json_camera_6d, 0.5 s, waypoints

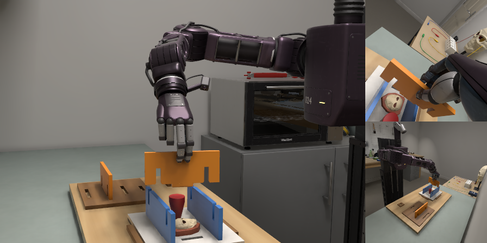R 0 62 805, 1 99 11, 16 11 -98, 4, tips 12 32 105, 20 49 105, 5 48 105, -8 35 50, -18 34 45. Base. Camera 356, 0 -99 -14
{"arm": {"position": [0.000, 0.062, 0.805], "rotation": [0.987, -0.032, 0.160, 0.162, 0.107, -0.981], "gripper": 0.004, "thumb": [0.012, 0.032, 0.105], "index": [0.020, 0.049, 0.105], "middle": [0.005, 0.048, 0.105], "ring": [-0.008, 0.035, 0.050], "little": [-0.018, 0.034, 0.045]}, "base": [0.000, 0.000, 0.000]}

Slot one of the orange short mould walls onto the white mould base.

{"arm": {"position": [0.016, 0.091, 0.765], "rotation": [0.929, -0.058, 0.365, 0.369, 0.096, -0.924], "gripper": 0.000, "thumb": [0.011, 0.041, 0.102], "index": [0.019, 0.045, 0.104], "middle": [0.005, 0.045, 0.104], "ring": [-0.008, 0.035, 0.049], "little": [-0.018, 0.034, 0.045]}, "base": [0.000, 0.000, 0.000]}
